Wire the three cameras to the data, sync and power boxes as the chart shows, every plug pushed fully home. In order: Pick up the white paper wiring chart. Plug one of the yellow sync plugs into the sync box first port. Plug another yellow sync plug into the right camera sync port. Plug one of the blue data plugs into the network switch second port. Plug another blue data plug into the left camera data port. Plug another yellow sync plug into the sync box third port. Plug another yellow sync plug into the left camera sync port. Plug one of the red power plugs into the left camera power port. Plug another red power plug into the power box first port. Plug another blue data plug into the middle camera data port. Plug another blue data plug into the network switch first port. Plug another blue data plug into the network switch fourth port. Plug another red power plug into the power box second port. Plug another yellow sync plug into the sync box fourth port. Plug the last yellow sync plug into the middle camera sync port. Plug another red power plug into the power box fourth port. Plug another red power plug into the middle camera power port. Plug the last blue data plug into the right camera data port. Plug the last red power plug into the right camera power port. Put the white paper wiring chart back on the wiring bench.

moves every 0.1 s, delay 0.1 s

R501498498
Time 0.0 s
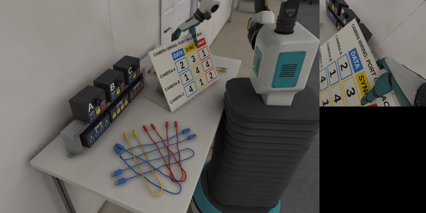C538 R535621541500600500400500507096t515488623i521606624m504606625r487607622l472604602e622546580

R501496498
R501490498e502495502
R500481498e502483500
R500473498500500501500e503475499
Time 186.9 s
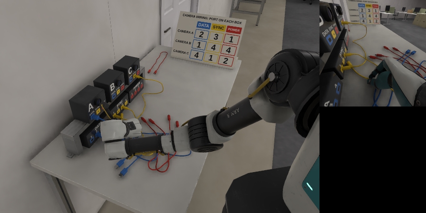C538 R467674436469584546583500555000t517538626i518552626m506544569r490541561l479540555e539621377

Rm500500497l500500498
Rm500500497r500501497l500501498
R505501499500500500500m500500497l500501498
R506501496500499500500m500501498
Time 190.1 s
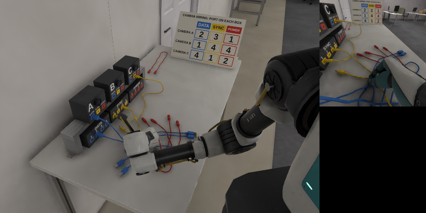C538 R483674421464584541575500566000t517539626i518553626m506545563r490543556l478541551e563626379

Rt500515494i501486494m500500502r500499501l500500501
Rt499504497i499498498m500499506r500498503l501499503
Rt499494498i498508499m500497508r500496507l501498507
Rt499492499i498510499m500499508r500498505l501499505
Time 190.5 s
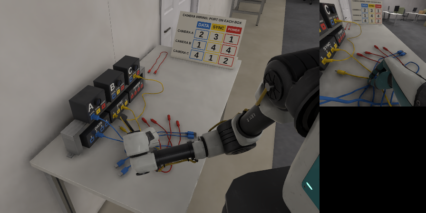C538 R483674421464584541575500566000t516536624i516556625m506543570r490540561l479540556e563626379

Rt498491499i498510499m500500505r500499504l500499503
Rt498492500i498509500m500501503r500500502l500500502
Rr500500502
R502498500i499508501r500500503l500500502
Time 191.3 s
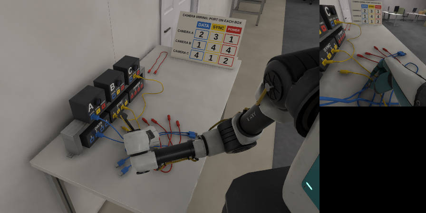C538 R483670421464584541575500566000t516540622i516557623m507544571r490540563l479539557e564625381

R502477500m500500497r500500497l501500498
R502485501t500497501i499503501m500500497l501500498
Rt500496502m500500497r500500497l500500498
R502497500t500496502i499504502m500500497r500501498l500501498
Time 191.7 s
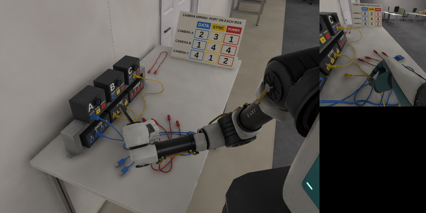C538 R483665421464584541575500566000t515538622i516558624m507544568r490540560l479539555e564623384

Rt500497501m500500499r499501500l500501500
Rt500494501i500504501m500500504r500500504l500499503
Rl500499503
Ri500502500
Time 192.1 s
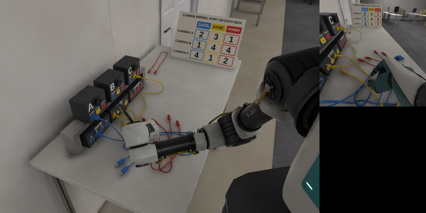C538 R483664421464584541575500566007t515532624i516563625m507544571r490540563l479539557e564623384

R502497500499497499500m500500502r500500502l500500502
R502494500497494498500m499500502r500500502
R502491501496491497500m499500502l500500502
R502490501495489496500m500500502r500500502
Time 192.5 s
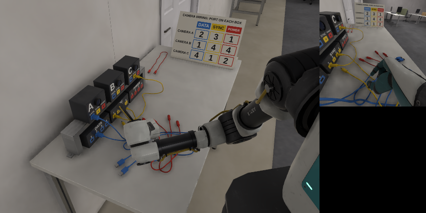C538 R483663421463586535570501571008t515531624i516563625m506543573r490540565l479539559e566621387

R503489502495488494500m500500502
R503488502496487494500
R503488503496488494500
R503489503497490495500
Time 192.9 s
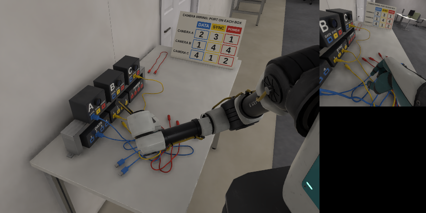C538 R483659421465591524557500582008t515531624i516563625m506543574r490540566l479539559e568613397

R503492502498493497500
hold
hold
hold
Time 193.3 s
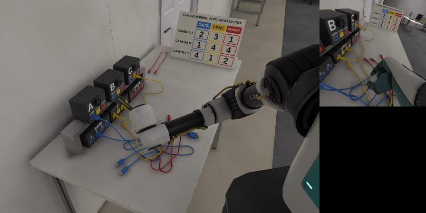C538 R483658421466592520551500586008t515531624i516564625m506543574r490540566l479539559e569610401

R502498501t500497501i499504501
Rt499485502i499513502
Rt500473502i499528502
Rt500468499i499532499
Rt501472497i501523497
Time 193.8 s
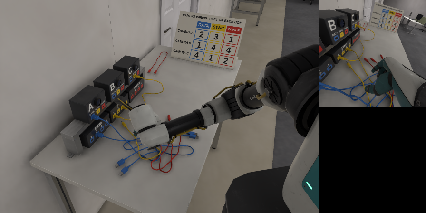C538 R483658421466592520552500586053t515501626i514595627m506543574r490540566l479539559e569610401

Ri501515496
Rt500491498
hold
hold
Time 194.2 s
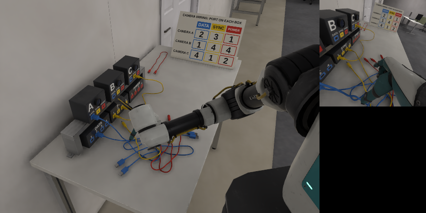C538 R483658421466592520552500586070t515489623i515602625m506543574r490540566l479539559e569610401

R505495509504498498500t500503501i500497501
R507491518508495497500t500511501i500488501
R506489530510494496500t500511501
R502491535510496498500t500511499i500491496
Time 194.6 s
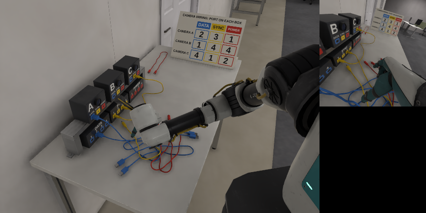C538 R484655427469591526547491588055t515498625i515592626m506543574r490540566l479539559e570606404

R491500530505502504500t500509495i500491489
R482510520500508510500t500511489i501488482
R478515512496511513500t501512484i501490486
R480515508496511512500t501510487i501491493
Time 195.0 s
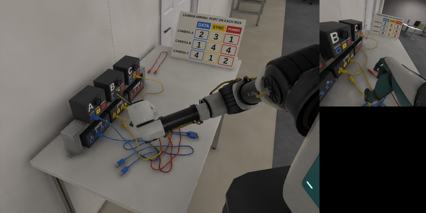C538 R476659438462587530556496583032t516514611i516577608m506543574r490540566l479539559e565609401

R483518507497507508500t501512492i501490498
R488521507t501510497i501492500
R495515505t501510499
Rt499500500i500499500
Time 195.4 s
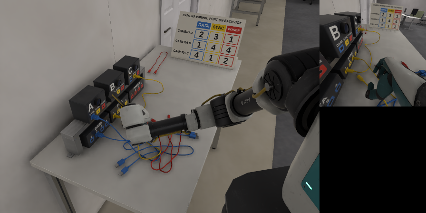C538 R471666440459586530559500581016t517525606i517568608m506543574r490540566l479539559e558615394

R503499500t499498499i500497498m500500498r500500499l500500499
Rt500501500i500498500m500500499r499500500l501500500
Rm500500501
Rt501504500m500500501l500500501
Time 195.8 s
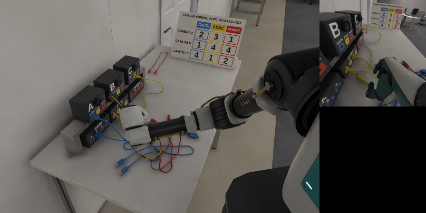C538 R471666440459586530559500581014t517526606i517566608m506543574r490540566l479539559e558615394

Rt500501499i500498499
R499504503500503501500t500501500i500500499
R492515507500508501500i500501500
R488522508500509500500
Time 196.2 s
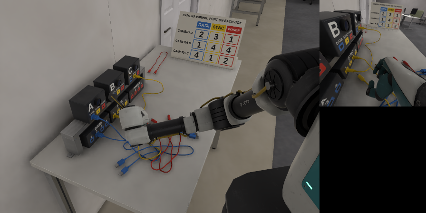C538 R469669442460586532563500578012t517528606i517566607m506543574r490540566l478539560e554617391

R488523506
R493518504
R499514501
R503509501
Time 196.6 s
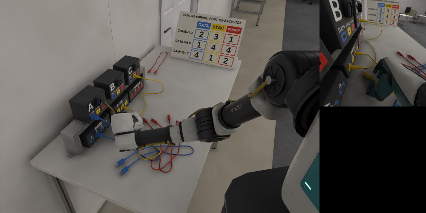C538 R465677444462586534566500575013t517528606i517567608m506543574r490540566l478539560e545619384

R503504502
R500499504
R498498506
R498498507
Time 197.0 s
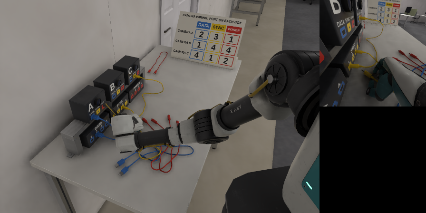C538 R464679446462586534566500575013t517528606i517567608m506543574r490540566l478539560e543619383

R499498507
R500498505
Ri500499500
R503499500
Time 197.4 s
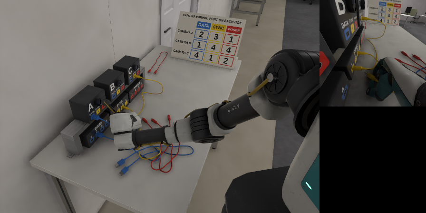C538 R463679448462586533566500575013t517528606i517567608m506543574r490540566l478539560e541618383

hold
R503499499
hold
Rt500499500
hold
hold
Rt500504500i500495500
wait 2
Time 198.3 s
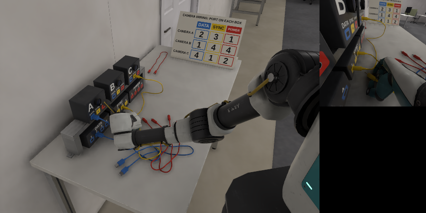C538 R463679448462586534566500575010t517529606i518564608m506543574r490540566l478539560e540618383

Rt500503500i501495500
Ri501495500
Rt500498500
Ri500499500
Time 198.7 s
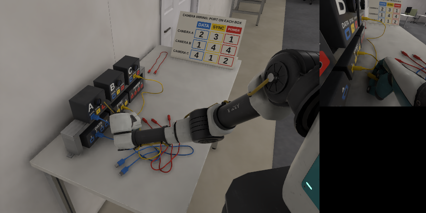C538 R463679447462586534566500575004t518532606i519559608m506543574r490540566l478539560e540618383

Rt500501500i500498499l501500499
Rt500505499i500496498m500500497r500500497l501500497
Rt501507498i501494497
Rt500506498m500500497r500500497l501500497
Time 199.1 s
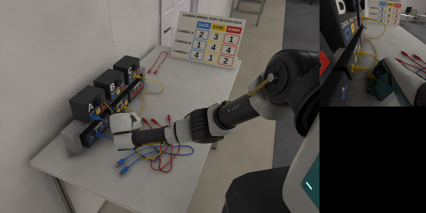C538 R463679447462586533566500575003t518533606i519557607m506543572r490540564l479539557e540618383

Rt500504499i501496499m500500497r500500497l501501498
Rt500502500i500498500m500500497l501500498
Rm500500497r500500497l500500498
Rt500503499i500496499m500500497r500501498l500501498
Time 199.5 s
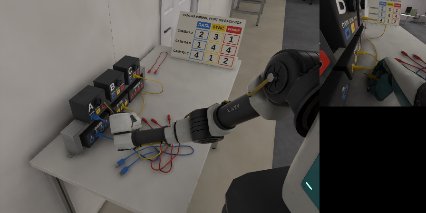C538 R463679447462586534566500575002t518534606i519558608m506543568r490540561l479540555e540618383

Rt500504498i501495498r500501498
Rt500505498m500501498r500501498l500501498
Rt500506497i501493497m500501498r500501498
R503495500t501510496i502490495m500501498
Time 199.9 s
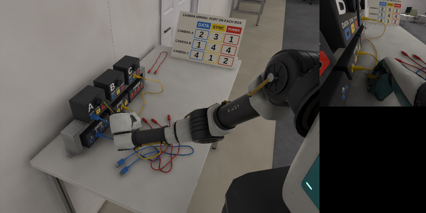C538 R463679447462586534566500575002t518534606i519557608m506544565r490541558l478541552e540618383

R503491500t501511495i502489494m500501498r500501498l500501499
R502484499501500502500t502510496i502491495
R502477499t502506498i501494497m500500499r500501498l500501499
R504465500500500497500t501505498m500500499r500501499
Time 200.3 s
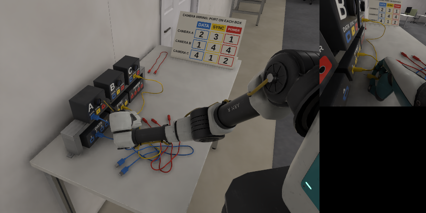C538 R463676447461586534566500575002t517535606i519557608m506545563r490542557l478542551e543618385

R505454501498498490500
R508450500496497484500
R510451498494496482500t501507497i500493496
R510452496493494482500t502508496i501492495
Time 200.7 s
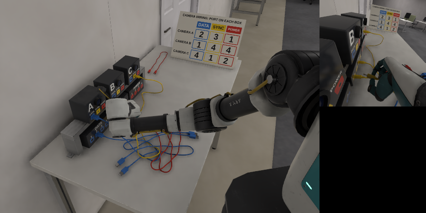C538 R465659447473591530563494577002t517534606i519557608m506545563r490543556l478542551e543612393

R509451495492492484500t502510496i502491495
R503449495492490490500t502511495i502490494
R496449493491489497500i502489494
R489463489492494507500
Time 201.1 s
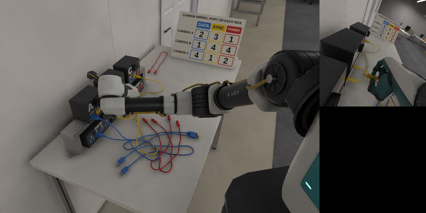C538 R466641444487598518552492585001t517535606i519557608m506545563r490543556l478542551e542603402

R485480486493501514500
R484495483493506517500t502510495i498491494
R485501483494507516500t502506497i497494497
R487504482495506515500t502505497i498495497
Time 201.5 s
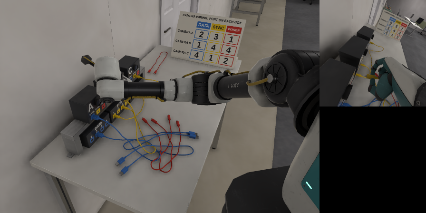C538 R456634437468594508553511584002t516534606i518556608m506545563r490543556l478542551e542600403

R490504484496505513500
R496503490497503509500
hold
hold
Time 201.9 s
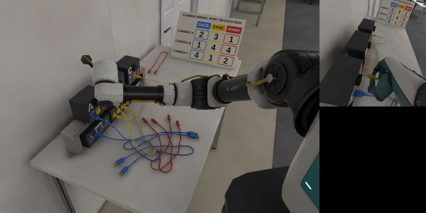C538 R452636432457590506555521581002t517534606i518557608m506545563r490543556l478542551e542602402

R505498501
hold
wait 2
R504498500
hold
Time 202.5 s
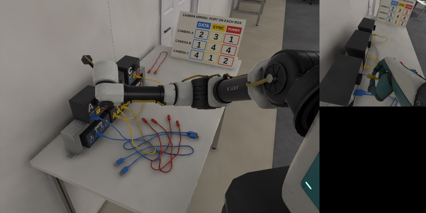C538 R452636432457590506555521581002t517534606i518557608m506545563r490543556l478542551e542602402

hold
hold
B502502495
B506508481
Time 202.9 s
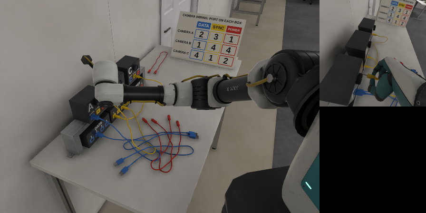C538 R452636433457590506555521581002t517534606i518557608m506545563r490543556l478542551e542602401

B511516463
B514521452
B515521452
B511516464
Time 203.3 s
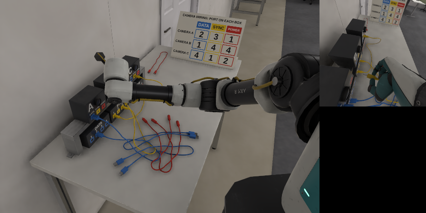C538 R466635438458590511565521574002t517534606i518557608m506545563r490543556l478542551e550603397

B505508482
hold
hold
hold
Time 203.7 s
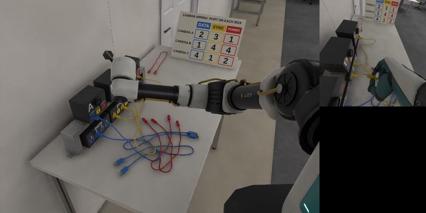C538 R469636441459590512567521571002t517534606i518557608m506545563r490543556l478542551e553602396

hold
hold
hold
hold
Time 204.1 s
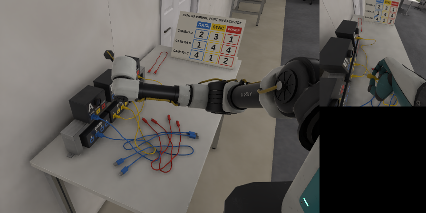C538 R469636439459590513567521572002t517534606i518557608m506545563r490543556l478542551e553602396

hold
hold
hold
hold
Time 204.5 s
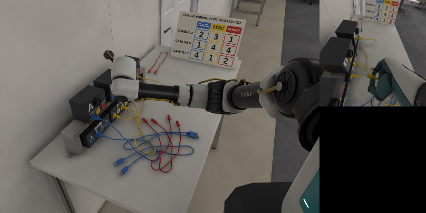C538 R469636440459590512567521571002t517534606i518557608m506545563r490543556l478542551e553602396

hold
hold
R504501492501496502500
R503505484503491503500
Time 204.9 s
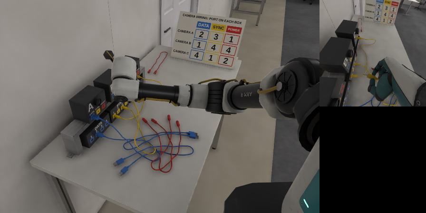C538 R469636438457590511564521574002t517534606i518557608m506545563r490543556l478542551e554602396

R502508476503487505500
R499510473503485506500
R491514474500484508500
R483518480498486509500
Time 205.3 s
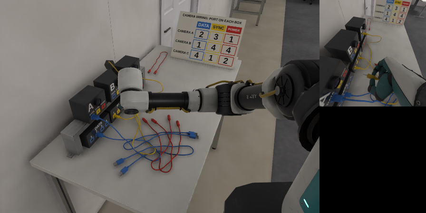C538 R466641429450586506548522585002t517534606i518557608m506545563r490543556l478542551e561605395

R476518491497491508500
R474516502497496506500t501506497i501493496
R477512507t501507497i501492496
R483508508t501509496i502491495
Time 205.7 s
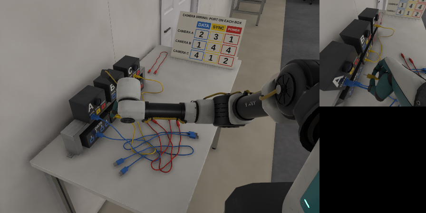C538 R454648428443582498539529587002t516534606i518556608m506545563r490543556l478542551e555611388

R492503504t502510496i502490495
R499500502t502509496i502491495
R503498500t502505498i501495497
hold
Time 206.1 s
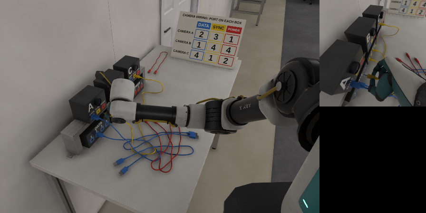C538 R452649429443582498539529587002t516534606i519556608m506545563r490543556l478542551e551613385

Rt501505498
hold
hold
hold
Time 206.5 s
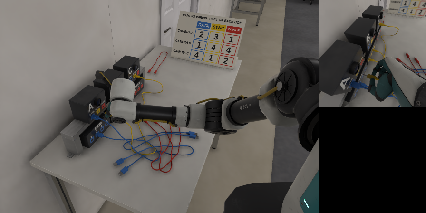C538 R452649429443582498539529587002t516534606i519557608m506545563r490543556l478542551e551613385

hold
R504498501
hold
hold
hold
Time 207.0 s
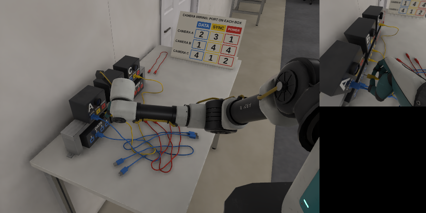C538 R452648429443582498539529587002t516534606i519557608m506545563r490543556l478542551e551612386

R500498502499502498500
R496498504498503495500
R493497504
R494498503499501498500
R497499502
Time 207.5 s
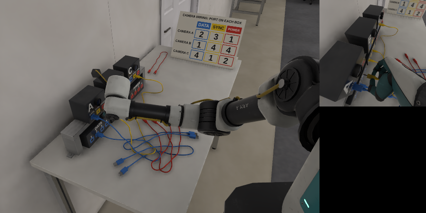C538 R450648430447585497543529586002t516534606i519557608m506545563r490543556l478542551e544612383

R499498502
R500498502
R500498502
R499498501
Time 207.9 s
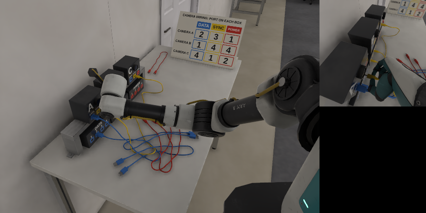C538 R448648431447585497543530585002t516534606i519557608m506545563r490543556l478542551e542612382

R499499501
Rt502506497i501494497
Rt503507497i501493497
Rt503508496i501492496
